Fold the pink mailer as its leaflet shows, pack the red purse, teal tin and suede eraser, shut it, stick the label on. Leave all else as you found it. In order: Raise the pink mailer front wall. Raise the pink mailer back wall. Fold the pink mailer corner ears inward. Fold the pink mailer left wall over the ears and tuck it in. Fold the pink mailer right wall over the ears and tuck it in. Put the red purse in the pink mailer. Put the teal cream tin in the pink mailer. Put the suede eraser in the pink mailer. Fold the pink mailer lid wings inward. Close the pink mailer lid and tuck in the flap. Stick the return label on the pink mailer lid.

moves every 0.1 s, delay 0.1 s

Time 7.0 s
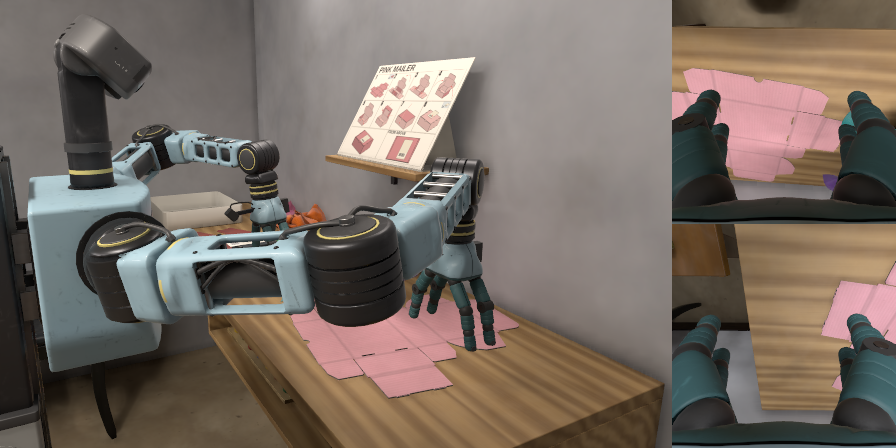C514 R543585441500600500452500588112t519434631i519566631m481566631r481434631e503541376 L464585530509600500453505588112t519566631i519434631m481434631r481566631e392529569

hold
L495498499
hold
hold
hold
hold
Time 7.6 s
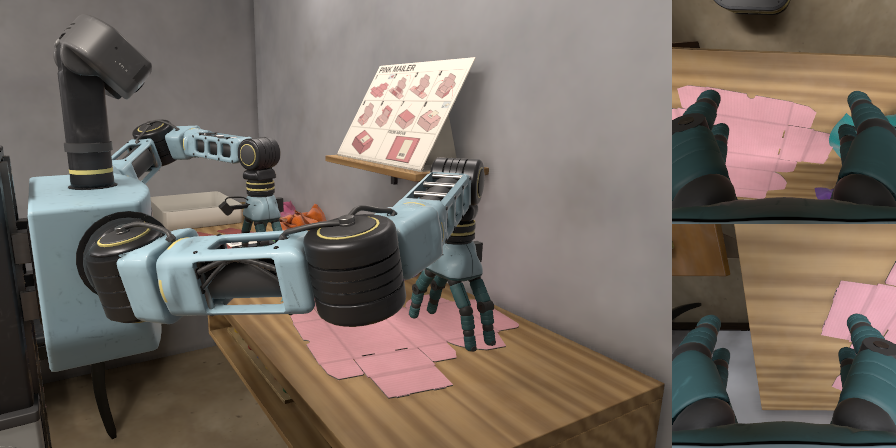C514 R543585441500600500452500588112t519434631i519566631m481566631r481434631e503541376 L460583529500600500451500587112t519566631i519434631m481434631r481566631e394526567

L498499499
hold
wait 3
R498500501501499500500 L499500500
R494500506503497501500
R488501514508494503500e499499498
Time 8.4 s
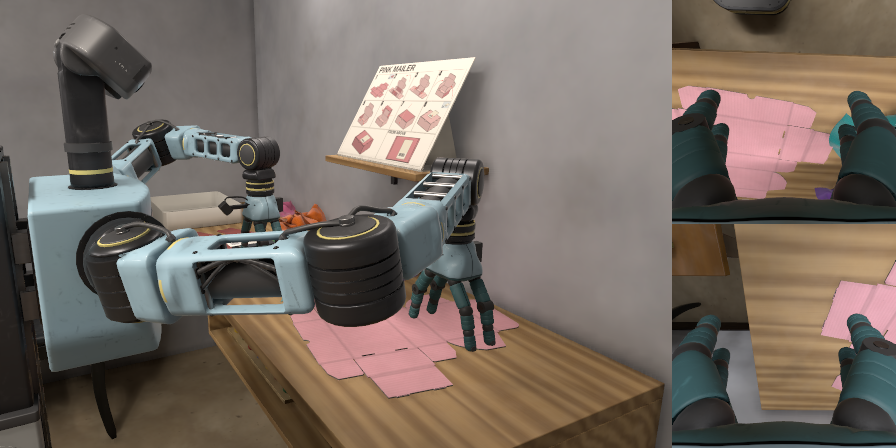C514 R543585441500600500451500587112t519434631i519566631m481566631r481434631e503541376 L459583529500600500451500587112t519566631i519434631m481434631r481566631e393526567

R480502524514490506500e499498498
R470501535521486509500e498499495
R460498545528483512500e497499493
R450492554535481514500e496499491
R442483559541482516500e495498489
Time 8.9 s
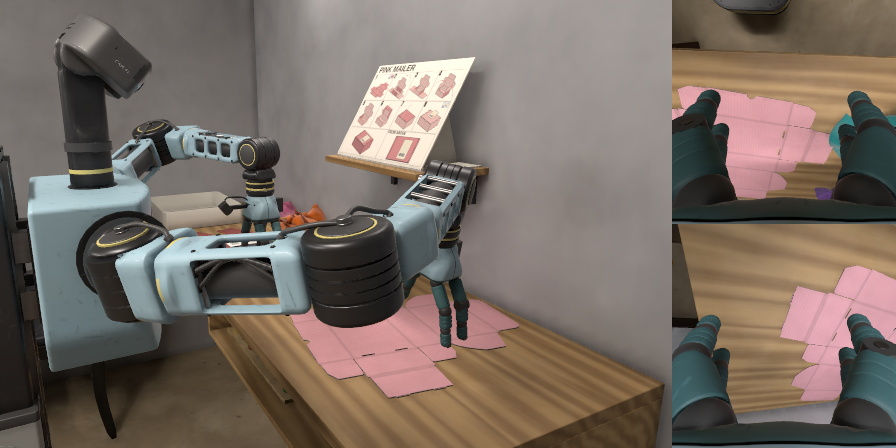C514 R533585453488597522439475576112t519434631i519566631m481566631r481434631e502540375 L459583529500600500451500587112t519566631i519434631m481434631r481566631e393526568

R438470563547486518500e494499487
R439457564552492519500e493498486
R447444562555500520500e493500486
R462436556555511521500e492500485
R483435547551523522500e492502485
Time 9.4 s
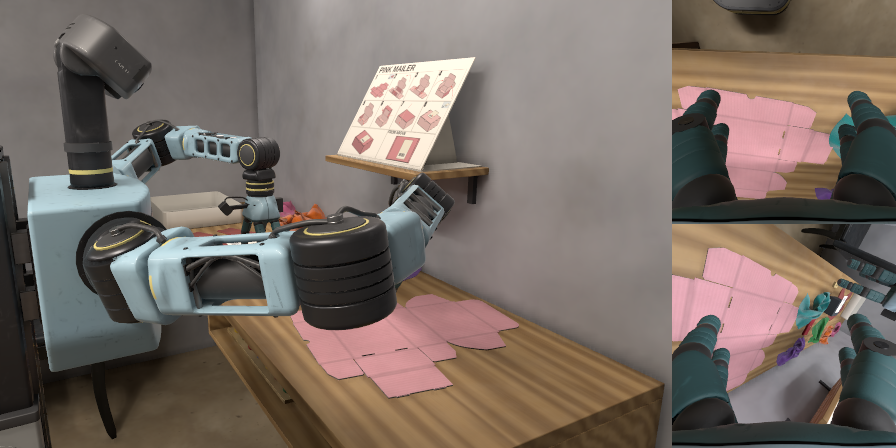C514 R509571480463559571443425533112t519434631i519566631m481566631r481434631e500539370 L459583529500600500451500587112t519566631i519434631m481434631r481566631e393526568

R506444535542534523500e491502483
R527465520530544524500e491503484
R544490507516550522500e492502487
R557511499501553515500e496498494
R561524493485550504500e501492504
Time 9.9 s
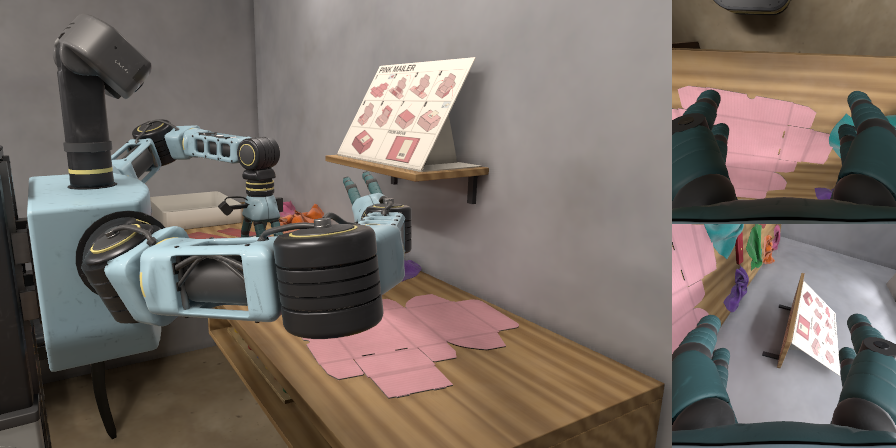C514 R513552492491511599475404508112t519434631i519566631m481566631r481434631e497539364 L459583529500600500451500587112t519566631i519434631m481434631r481566631e393526568

R554534487469542496500e506489515
R536544479455531493500e507484518
R512552470444517496500e507482521
R487554462439504500500e506481521
R467550456438492505500e505482521
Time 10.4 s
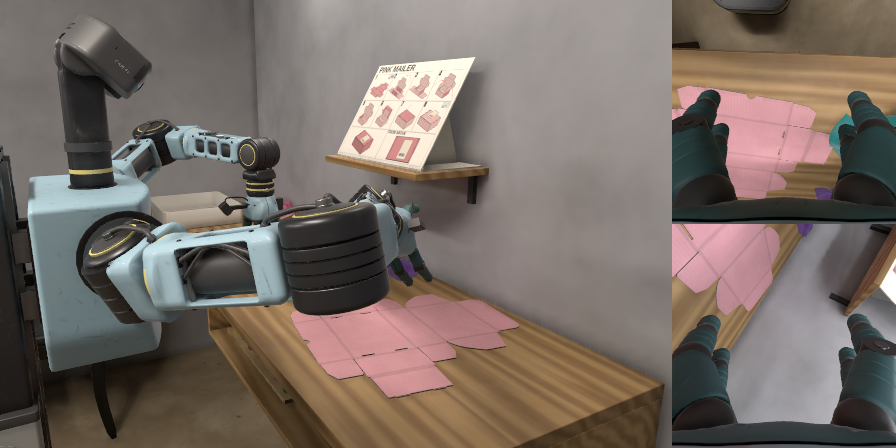C514 R534568485543550575489420559112t519434631i519566631m481566631r481434631e498535368 L460584529500600500451500587112t519566631i519434631m481434631r481566631e394526568

R452542452440483510500e505483521
R443531451445476514500e504484520
R441520452451472516500e503485519
R444510456459471518500e502487516
R450502461467473517500
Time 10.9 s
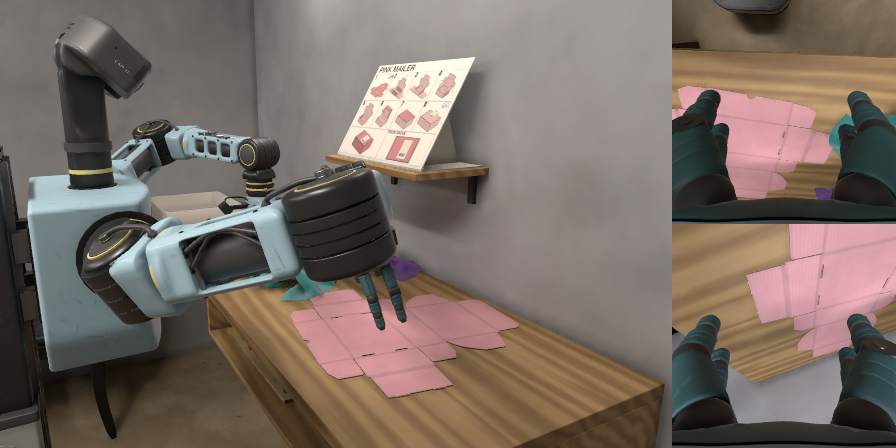C514 R515584466521594527474478594112t519434631i519566631m481566631r481434631e499529374 L459583529500600500451500587112t519566631i519434631m481434631r481566631e393526567

R459497468474478515500
R470496476481483512500
R481496485488489508500
hold
hold
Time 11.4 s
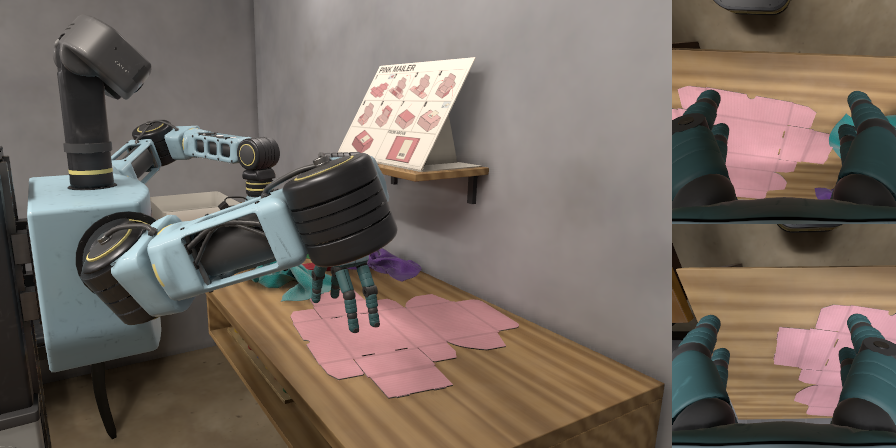C514 R502584455501600501452499588112t519434631i519566631m481566631r481434631e499526378 L459583529500600500451500587112t519566631i519434631m481434631r481566631e393526567

hold
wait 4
R498500499
hold
hold
hold
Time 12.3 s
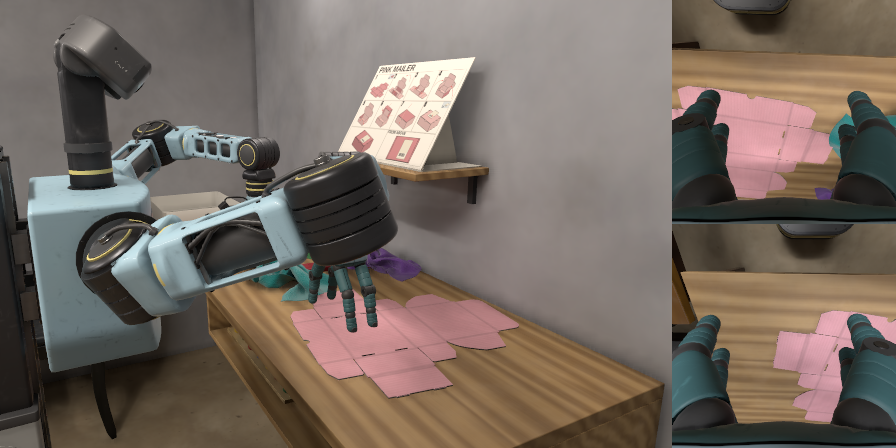C514 R501583455500600500451500587112t519434631i519566631m481566631r481434631e500526378 L459583529500600500451500587112t519566631i519434631m481434631r481566631e393526568

hold
Lt500503499i500497499m500497499r500503499
Lt500512494i500488494m500488494r500512494
Lt500521487i500478487m500478487r500522487
Lt500523484i500476484m500476484r500524484
Lt500517487i500482486m500482486r500518486
Lt500509493
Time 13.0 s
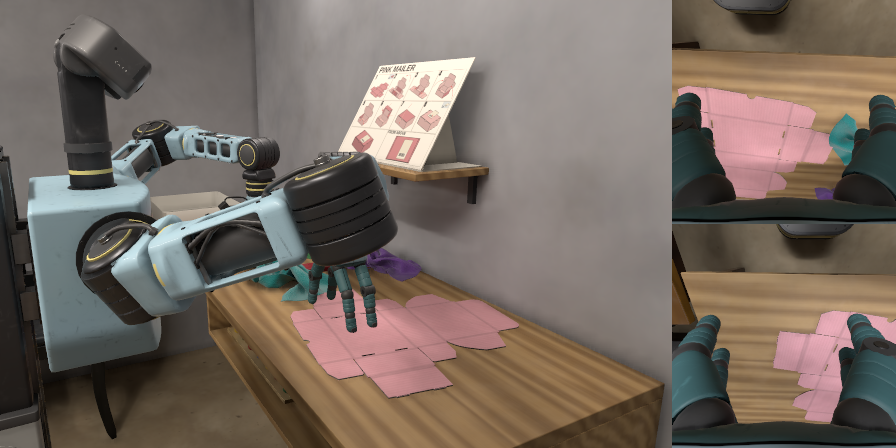C514 R501584455500600500451500587112t519434631i519566631m481566631r481434631e500526378 L459583529500600500451500587112t519586620i519416621m481416621r481584621e393526567

hold
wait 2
Rt500497499i500504499m500503499r500497499 Li500496497m500496497
Rt500488494i500512494m500512494r500488494
Rt500478487i500521487m500522487r500478487
Rt500476484i500524484m500524484r500476484
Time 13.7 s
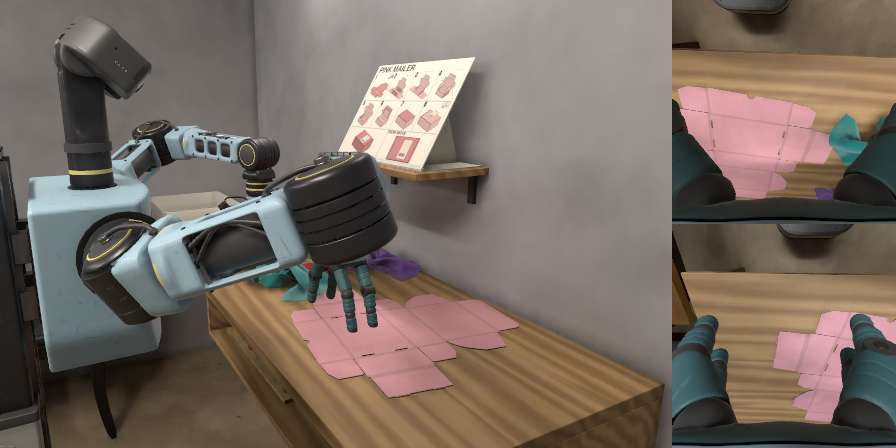C514 R501584455500600500451500587112t519430629i519570630m481569630r481431630e500526378 L459583529500600500451500587112t519595613i519406613m481406613r481591616e393526567

Rt500483487i500518486m500518486r500482486
hold
Rm500505496r500495496
hold
R500500500500499500500 L500500500500501500500
